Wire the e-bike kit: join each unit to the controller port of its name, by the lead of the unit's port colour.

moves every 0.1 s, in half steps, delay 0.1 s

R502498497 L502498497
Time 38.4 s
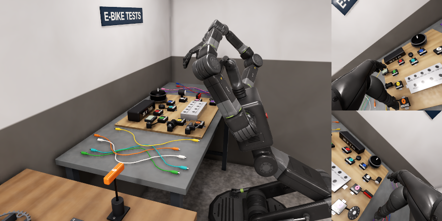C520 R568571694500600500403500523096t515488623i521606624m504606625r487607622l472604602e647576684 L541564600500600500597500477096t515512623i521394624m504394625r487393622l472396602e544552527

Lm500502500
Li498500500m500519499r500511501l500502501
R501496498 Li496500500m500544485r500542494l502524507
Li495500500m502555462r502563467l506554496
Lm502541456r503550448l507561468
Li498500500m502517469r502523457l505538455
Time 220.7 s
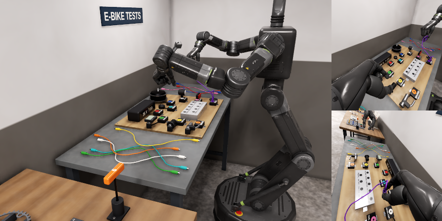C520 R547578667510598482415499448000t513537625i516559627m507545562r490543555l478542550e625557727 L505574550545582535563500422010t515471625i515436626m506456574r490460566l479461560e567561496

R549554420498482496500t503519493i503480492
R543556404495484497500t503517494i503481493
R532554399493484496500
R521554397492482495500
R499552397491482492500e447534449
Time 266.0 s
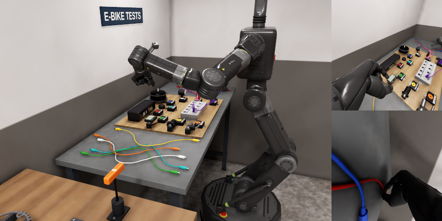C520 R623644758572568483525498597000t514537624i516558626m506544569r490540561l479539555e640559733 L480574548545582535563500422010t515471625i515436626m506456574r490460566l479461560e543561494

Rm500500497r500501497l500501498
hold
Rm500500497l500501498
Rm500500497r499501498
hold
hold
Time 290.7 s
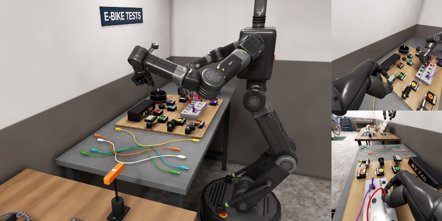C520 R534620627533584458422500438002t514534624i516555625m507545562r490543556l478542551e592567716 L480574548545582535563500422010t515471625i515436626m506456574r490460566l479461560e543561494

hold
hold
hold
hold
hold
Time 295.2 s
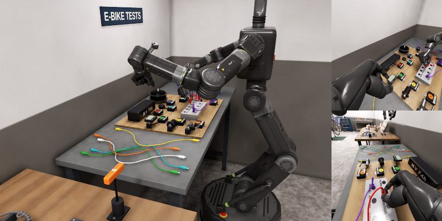C520 R534620627533584458422500438002t515534624i516555625m507545562r490543556l478542551e592567716 L480574548545582535563500422010t515471625i515436626m506456574r490460566l479461560e543561494

hold
hold
hold
hold
hold
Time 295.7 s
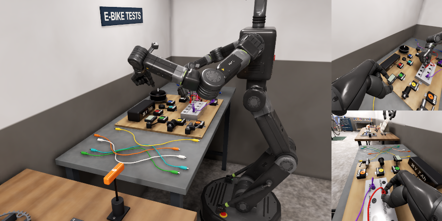C520 R534620627533584458422500438002t515534624i516555625m507545562r490543556l478542551e592567716 L480574548545582535563500422010t515471625i515436626m506456574r490460566l479461560e543561494

hold
hold
hold
hold
hold
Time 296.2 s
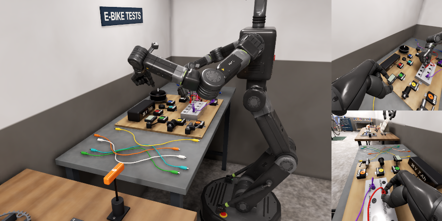C520 R534620627533584458422500438002t515534624i516555625m507545562r490543556l478542551e592567716 L480574548545582535563500422010t515471625i515436626m506456574r490460566l479461560e543561494

hold
hold
hold
hold
hold
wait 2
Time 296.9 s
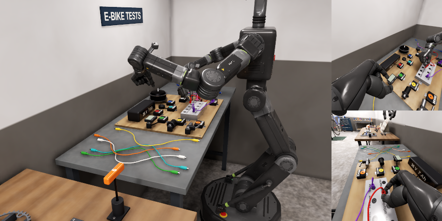C520 R534620627533584458422500438002t515534624i516555625m507545562r490543556l478542551e592567716 L480574548545582535563500422010t515471625i515436626m506456574r490460566l479461560e543561494

hold
hold
hold
hold
hold
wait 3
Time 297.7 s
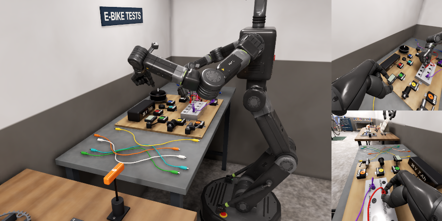C520 R534620627533584458422500438002t515534624i516555625m507545562r490543556l478542551e592567716 L480574548545582535563500422010t515471625i515436626m506456574r490460566l479461560e543561494

hold
hold
hold
hold
hold
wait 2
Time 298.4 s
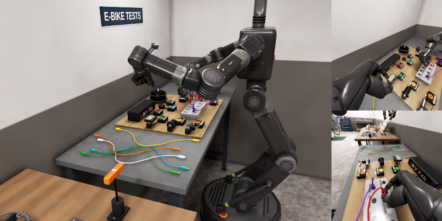C520 R534620627533584458422500438002t515534624i516555625m507545562r490543556l478542551e592567716 L480574548545582535563500422010t515471625i515436626m506456574r490460566l479461560e543561494

hold
hold
hold
R503498502
R511502498495500497500
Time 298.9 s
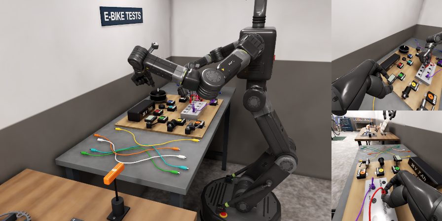C520 R534620627533584458422500438002t515534624i516555625m507545562r490543556l478542551e592567716 L480574548545582535563500422010t515471625i515436626m506456574r490460566l479461560e543561494

R520508494491500492500
R530514491488500490500
R533514490486500489500
R531514489486500489500
R524512492489500491500
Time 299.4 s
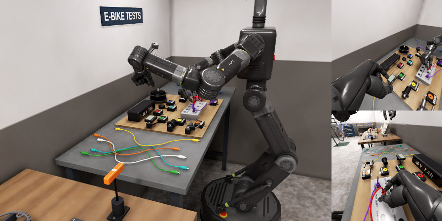C520 R540623625540577450422500437002t515534624i516555625m507545562r490543556l478542551e596572716 L480574548545582535563500422010t515471625i515436626m506456574r490460566l479461560e543561494

R514512497494500494500
R507514500
R502512501
R503510499
R502508501
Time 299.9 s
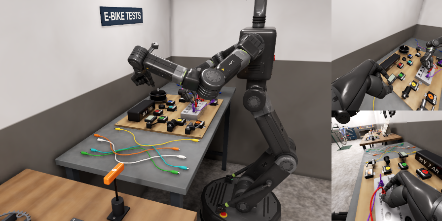C520 R542626624542575449422501437002t515534624i516555625m507545562r490543556l478542551e597574715 L480574548545582535563499422010t515471625i515436626m506456574r490460566l479461560e543561494

R504508500
hold
hold
R502500501t502518494i503485494
Rt502521492i503482492
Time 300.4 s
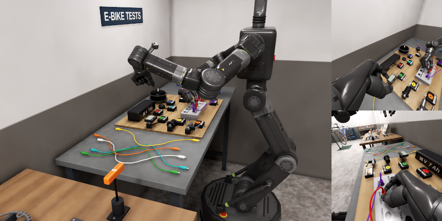C520 R542627624542575449422501437002t515534624i516555625m507545562r490543556l478542551e597575715 L480574548545582535563500422010t515471625i515436626m506456574r490460566l479461560e543561494

Rt503524490i504479490
Rt503527489i505476488
Rt503529487i505473486
Rt503526489i505476488
Rt503529487i505474486
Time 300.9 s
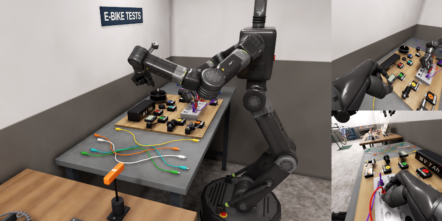C520 R542627624542575449422501437000t515535624i517555625m507545562r490543556l478542551e597575715 L480574548545582535563500422010t515471625i515436626m506456574r490460566l479461560e543561494

Rt504530486i505472485
hold
Rt504527489i505475488
Rt503523491i504479490
Rt503526489i504476488
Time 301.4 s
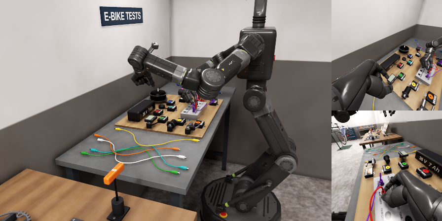C520 R542627624542575449422501437000t515535624i516555625m507545562r490543556l478542551e597575714 L480574548545582535563500422010t515471625i515436626m506456574r490460566l479461560e543561494

Rt504528487i506473486
Rt504530486i506472485
Rt503523491i504478490
Rt503524490i504477489
Rt503521492i504480491
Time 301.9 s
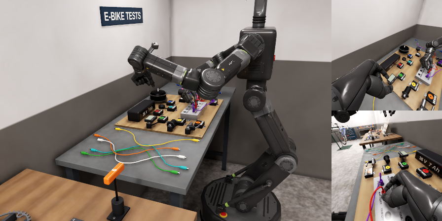C520 R542627624542575449422501437000t515535624i516555625m507545562r490543556l478542551e597575714 L480574548545582535563500422010t515471625i515436626m506456574r490460566l479461560e543561494

Rt503524490i504477489
Rt502517494i503484493
Rt501514496i502487495
hold
Rt502514496
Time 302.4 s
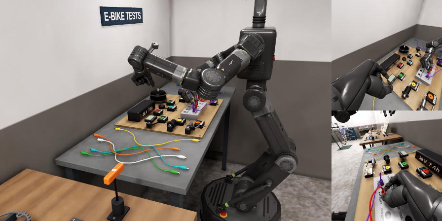C520 R542627624542575449422501437001t515534624i516556625m507545562r490543556l478542551e597575714 L480574548545582535563500422010t515471625i515436626m506456574r490460566l479461560e543561494

Rt502518494i503484494
Rt503521492i504481492
Rt503523491i504478490
Rt503521492i504479491
Rt502513496i502486495
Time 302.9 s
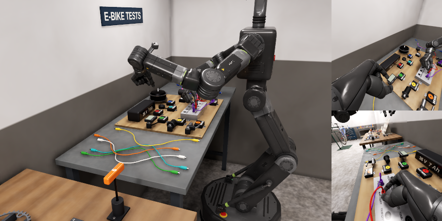C520 R542627624542575449422501437000t515535624i516556625m507545562r490543556l478542551e597575714 L480574548545582535563500422010t515471625i515436626m506456574r490460566l479461560e543561494

Rt502515495i503485494
hold
Rt501514495i502486494
hold
R503500502
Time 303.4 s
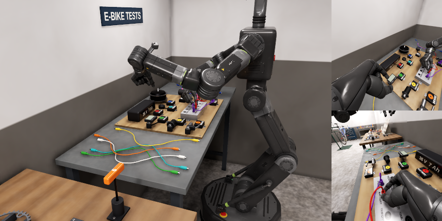C520 R542627624542575449422501437001t515535624i516556625m507545562r490543556l478542551e597575714 L480574548545582535563500422010t515471625i515436626m506456574r490460566l479461560e543561494

R503504502
R503508502
R503512502t502518493i503483493
R503514502t502521492i504480492
Rt502524491i504477490
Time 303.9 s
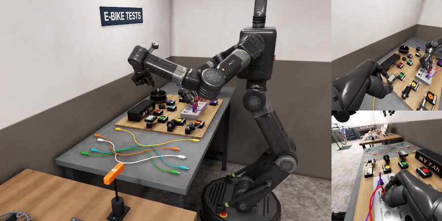C520 R542628624542575448422501438000t516535624i516556625m507545562r490543556l478542551e598576714 L480574548545582535563500422010t515471625i515436626m506456574r490460566l479461560e543561494

R506508502500500500500t502526489i505474488
R507508500t502529487i506472485
Ri505471485
hold
hold
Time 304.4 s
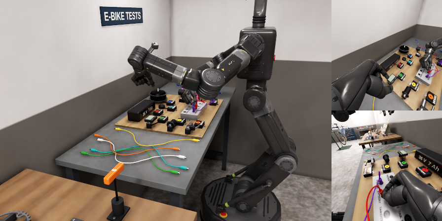C520 R541629625542575448422500438000t515541622i517550623m507545562r490543556l478542551e598576714 L480574548545582535563499422010t515471625i515436626m506456574r490460566l479461560e543561494

Rt500495502i499506502m500499506r500498505l501498504
Rt500500502m499498512r500497510l501497509
hold
Rt501503501
Rt502504499i501495499
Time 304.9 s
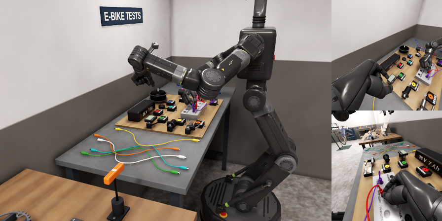C520 R542629625542575448422501438000t514541624i516556625m506543574r490540565l479539559e598576714 L480574548545582535563500422010t515471625i515436626m506456574r490460566l479461560e543561494

Rt502505498i501493498m500500499r500500499l500501499
Rt502506498i501492498m501500498r500500498l500501498
Rm501500497
Rr500501498l501500498
hold
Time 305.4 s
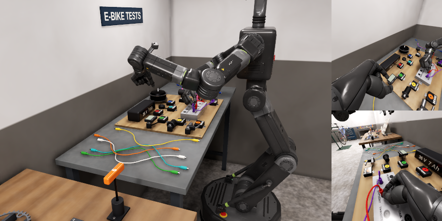C520 R542629625542575448422501438000t514541624i517553625m507543571r490540563l478540558e598576714 L480574548545582535563500422010t515471625i515436626m506456574r490460566l479461560e543561494

hold
hold
hold
hold
hold
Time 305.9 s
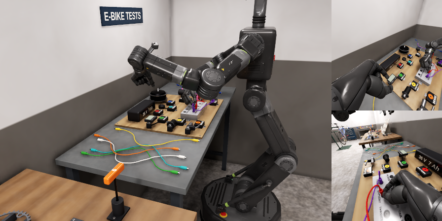C520 R542629625542575448422501438000t514541624i517553625m507543571r490541563l479539557e598576714 L480574548545582535563500422010t515471625i515436626m506456574r490460566l479461560e543561494

hold
hold
hold
hold
hold
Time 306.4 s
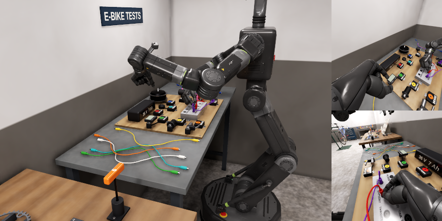C520 R542629625542575448422501438000t514541624i517553625m507543571r490541563l479539557e598576714 L480574548545582535563499422010t515471625i515436626m506456574r490460566l479461560e543561494

hold
R510482495502500504500e495482508
R514466490505500508500t501501499i500498499r500500501l500500501
R518468488507500512500t502493500i499506499m499500502r500500502l500500502
R519486486509500513500t502488501i499511500m499500503
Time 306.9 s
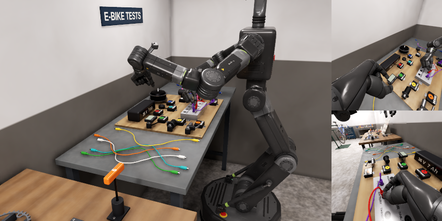C520 R543625624538578450422499438000t513540623i516554625m506543571r490541564l479539558e597572716 L480574548545582535563499422010t515471625i515436626m506456574r490460566l479461560e543561494

Rt502487501i499511500m500500502r500500502l500500502
R507498497t501490501m500500502
Rt500497500m500500501
hold
R502498501
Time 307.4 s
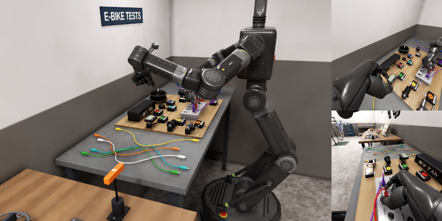C520 R544625622535581453422498438011t515528625i516565625m506543575r490541566l478539560e597571717 L480574548545582535563499422010t515471625i515436626m506456574r490460566l479461560e543561494

Rt500501500
hold
hold
hold
hold
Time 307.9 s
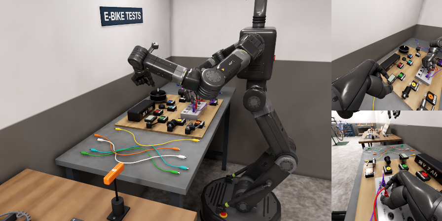C520 R544625622535581453422498438011t515529625i516565625m506543575r490541566l478539560e597571717 L480574548545582535563500422010t515471625i515436626m506456574r490460566l479461560e543561494

hold
hold
hold
hold
hold
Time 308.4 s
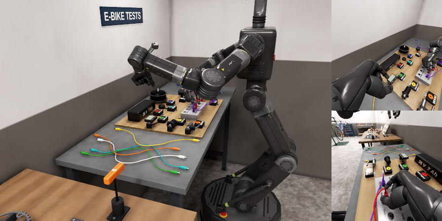C520 R544625622535581453422498438011t515529625i516565625m506543575r490541566l478539560e597571717 L480574548545582535563500422010t515471625i515436626m506456574r490460566l479461560e543561494

hold
hold
hold
hold
hold
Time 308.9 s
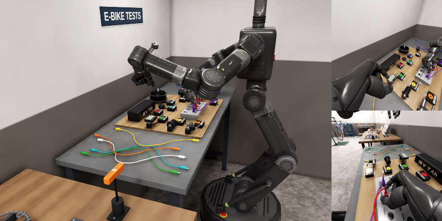C520 R544625622535581453422498438011t515529625i516565625m506543575r490541566l478539560e597571717 L480574548545582535563500422010t515471625i515436626m506456574r490460566l479461560e543561494

hold
hold
hold
hold
hold
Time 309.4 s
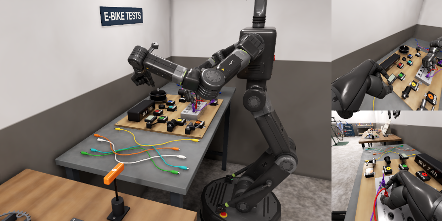C520 R544625622535581453422498438011t515529625i516565625m506543575r490541566l478539560e597571717 L480574548545582535563500422010t515471625i515436626m506456574r490460566l479461560e543561494

hold
hold
hold
hold
hold
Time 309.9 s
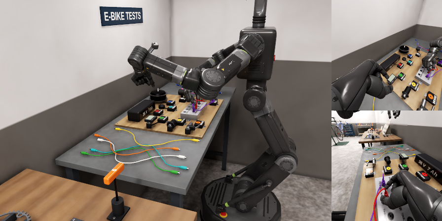C520 R544625622535581453422498438011t515529625i516565625m506543575r490541566l478539560e597571717 L480574548545582535563500422010t515471625i515436626m506456574r490460566l479461560e543561494

hold
hold
R501504503
R500510504500498500500
R498514506
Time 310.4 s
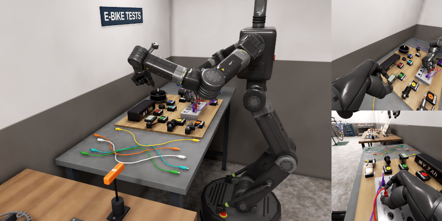C520 R544626623536581453422498438011t515529625i516565625m506543575r490541566l478539560e597572717 L480574548545582535563500422010t515471625i515436626m506456574r490460566l479461560e543561494

R498512506
hold
hold
R503498502
hold
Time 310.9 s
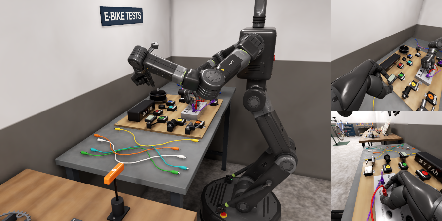C520 R543628623536581453422498437011t515529625i516565625m506543575r490541566l478539560e598573716 L480574548545582535563500422010t515471625i515436626m506456574r490460566l479461560e543561494

hold
R502498501
hold
hold
hold
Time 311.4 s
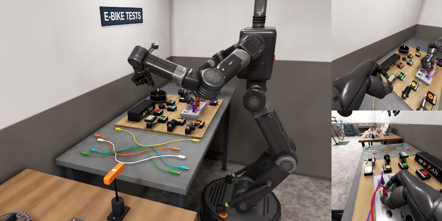C520 R543628624536581453422498437011t515529625i516565625m506543575r490541566l478539560e598573716 L480574548545582535563500422010t515471625i515436626m506456574r490460566l479461560e543561494

hold
hold
hold
hold
hold
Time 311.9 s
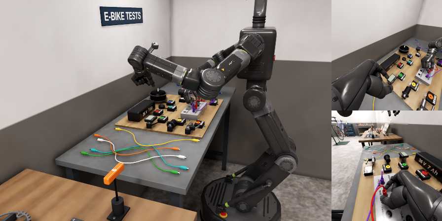C520 R543628624536581453422498437011t515529625i516565625m506543575r490541566l478539560e598573716 L480574548545582535563500422010t515471625i515436626m506456574r490460566l479461560e543561494

hold
hold
hold
hold
hold
